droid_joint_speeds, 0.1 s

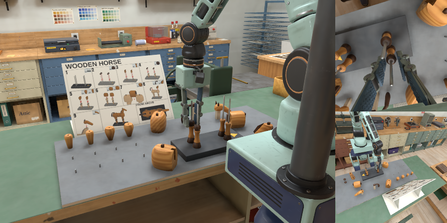R joints 9 22 25 126 -17 33 27, 407 82 115, 2 1 -100, 0 100 1, 28. Torso joints 430. Base. Camera -340 495 479, 85 -37 -37, -41 -91 -2

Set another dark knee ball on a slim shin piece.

[0.00, 0.00, 0.00, 0.00, 0.00, 0.00, 0.00, 0.75, 0.000, 0.000, 0.000, 0.00]
